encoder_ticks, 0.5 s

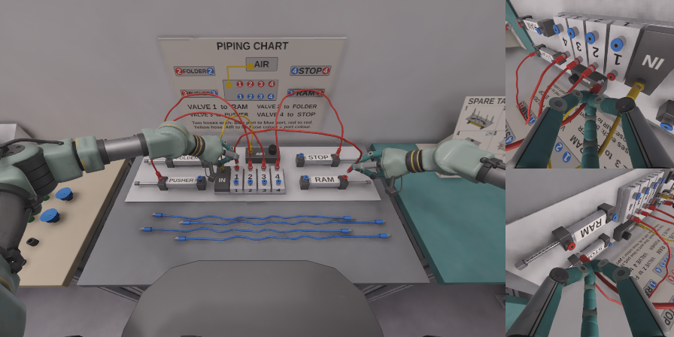R joints 67 69 -88 91 126 -37 -35, 554 -344 136, 47 54 -70, 52 46 72, 0, tips 0 -2 146, 7 4 148, -7 4 147. L joints 73 38 -94 94 80 -35 15, 602 65 138, 42 -59 -69, -40 56 -72, 0, tips 0 4 143, 7 -1 147, -6 -2 147. Torso joints 460. Base. Head 0 50. Camera 103 -1 671, 64 0 -77, 0 -100 0
2807,2829,1041,3079,3479,1628,1650,0,0,-2,146,7,4,148,-7,4,147,2881,2481,977,3116,2957,1648,2221,0,0,4,143,7,-1,147,-6,-2,147,460,0,0,2048,2048,2617

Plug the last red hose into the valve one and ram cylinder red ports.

2809,2829,1040,3081,3476,1629,1654,45,0,24,125,-29,-17,112,29,-17,113,2879,2483,978,3117,2957,1649,2219,38,0,-16,129,-27,16,115,29,17,113,460,0,0,2048,2048,2617
